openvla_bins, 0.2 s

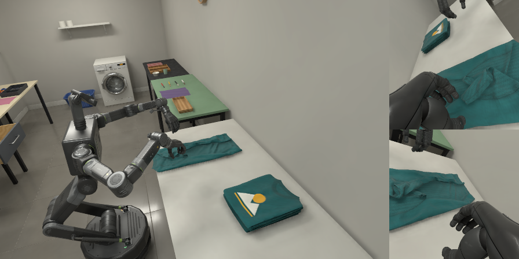R -113 151 1408, 13 82 55, 60 -51 62, 40, tips 15 20 124, 21 74 125, 4 74 125, -13 75 122, -28 77 109. L -170 7 1727, 13 85 51, -60 -34 72, 33, tips 15 -23 124, 21 -71 125, 4 -71 125, -12 -72 122, -28 -73 109. Base. Camera 1817, -7 -86 -50

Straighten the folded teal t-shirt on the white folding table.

131 129 129 128 128 128 106 128 128 128 128 128 128 128 128 128 128 128 128 128 128 128 131 129 129 128 128 129 89 128 128 128 128 128 128 128 128 128 128 128 128 128 128 128 129 128 128
